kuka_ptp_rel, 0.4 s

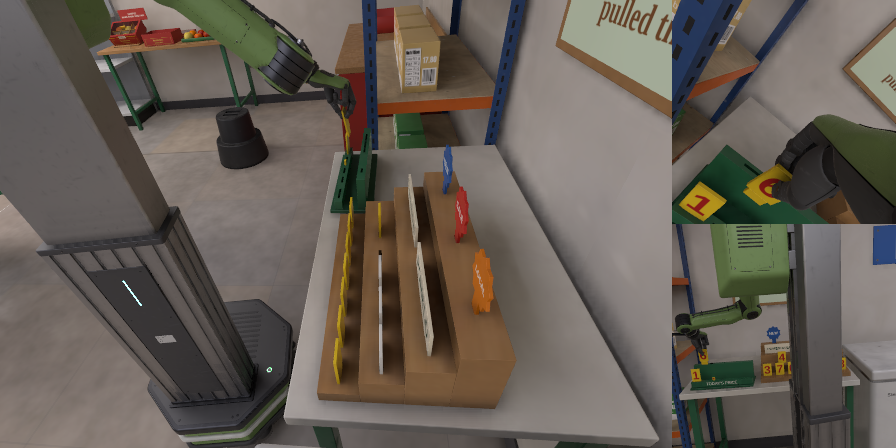R joints -13 46 102 -106 102, 295 -531 990, -15 -18 -97, -15 -97 20, 0, tips 15 40 124, 24 55 125, 6 55 125, -10 43 56. Torso joints 894. Base. Camera -703 -504 1387, 77 3 -63, -4 -99 -10

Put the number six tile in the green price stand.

PTP_REL {A1 3.20, A2 -5.20, A3 -10.41, A4 6.80, A5 -4.22}
GRIP(0.0)
